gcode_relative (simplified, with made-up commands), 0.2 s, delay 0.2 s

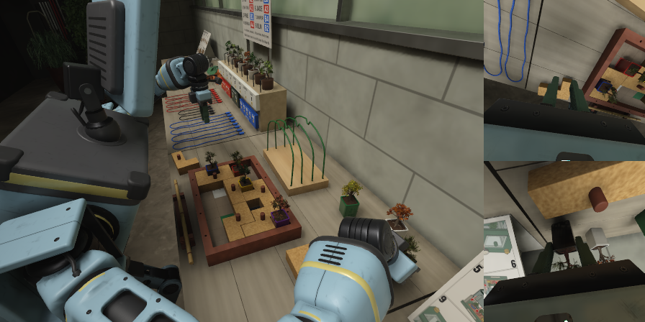R 692 -353 67, 64 6 -77, -8 100 1, 43. L 407 360 190, 0 -2 -100, 12 -99 2, 23. Base. Camera 293 -581 601, 21 80 -56, 95 -31 -8

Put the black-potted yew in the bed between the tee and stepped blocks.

T1 G91 G1 X-14.9 Y19.5 Z37.0 A0.0 B0.0 C-0.5 S33.0
